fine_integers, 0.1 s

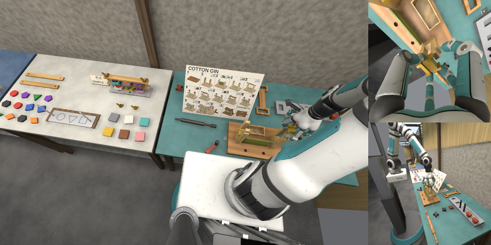R 379 -255 1031, 0 1 -100, -2 -100 -1, 39, tips 0 -25 147, 51 -17 146, 16 23 147, -16 23 147, -50 -16 147. Base. Camera 2 195 1723, 43 7 -90, 16 -99 0
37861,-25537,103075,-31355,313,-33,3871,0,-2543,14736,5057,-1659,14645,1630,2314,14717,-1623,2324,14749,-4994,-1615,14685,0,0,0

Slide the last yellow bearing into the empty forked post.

37793,-25522,102568,-31170,107,-109,2400,0,-1744,14421,5087,-1674,14649,1266,1622,14426,-1282,1632,14463,-5005,-1648,14690,18,-9,2
